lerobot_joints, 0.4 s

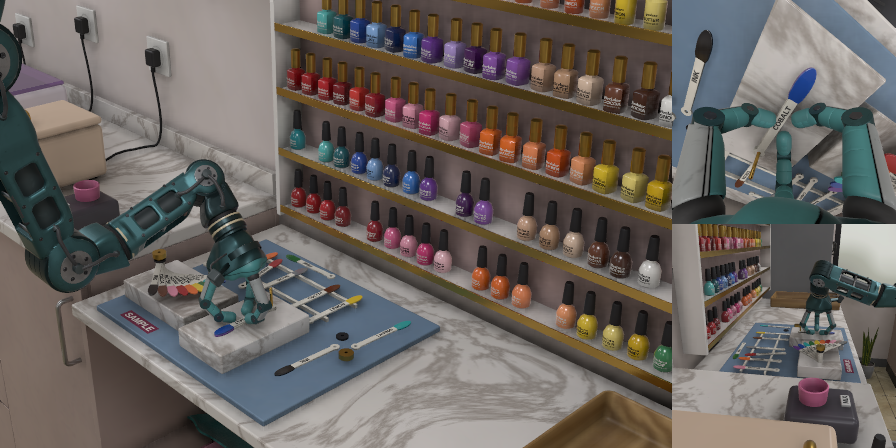R joints 13 9 99 -46 -101 -106, 404 -165 849, -2 -8 -100, 16 98 -8, 21, tips 0 -19 136, 16 9 137, -16 9 137. Torso joints 721. Base. Camera -672 -1148 1709, 73 53 -43, 59 -81 -1
{"j1.pos": 12.7, "j2.pos": 9.1, "j3.pos": 99.1, "j4.pos": -45.8, "j5.pos": -100.7, "j6.pos": -105.9, "grip.pos": 14, "thumb_x.pos": 0.0, "thumb_y.pos": -19.0, "thumb_z.pos": 136.4, "index_x.pos": 16.0, "index_y.pos": 9.2, "index_z.pos": 136.6, "middle_x.pos": -16.0, "middle_y.pos": 9.2, "middle_z.pos": 137.1, "t1.pos": 721.3, "forward.pos": 0.0, "left.pos": 0.0, "turn_left.pos": 0.0}

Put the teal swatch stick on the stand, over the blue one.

{"j1.pos": 11.5, "j2.pos": 4.6, "j3.pos": 111.9, "j4.pos": -46.9, "j5.pos": -99.0, "j6.pos": -106.7, "grip.pos": 14, "thumb_x.pos": 0.0, "thumb_y.pos": -18.9, "thumb_z.pos": 136.4, "index_x.pos": 15.8, "index_y.pos": 8.6, "index_z.pos": 136.6, "middle_x.pos": -15.5, "middle_y.pos": 8.9, "middle_z.pos": 137.0, "t1.pos": 721.3, "forward.pos": 0.0, "left.pos": 0.0, "turn_left.pos": 0.0}
